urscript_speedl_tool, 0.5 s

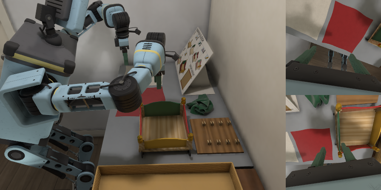R 30 552 867, 0 100 0, 14 0 -99, 50. L -133 519 1089, -1 100 1, 14 1 -99, 104. Base. Camera 1527, -4 58 81, 100 7 0

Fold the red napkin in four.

speedl(in_tool([-0.034, -0.038, 0.019, 0.00, 0.00, 0.66]), a=5) # right
rq_move(140) # right
speedl(in_tool([0.031, -0.013, 0.038, 0.01, 0.00, 0.66]), a=5) # left
rq_move(35) # left
set_base([0.000, 0.000, 0.000])
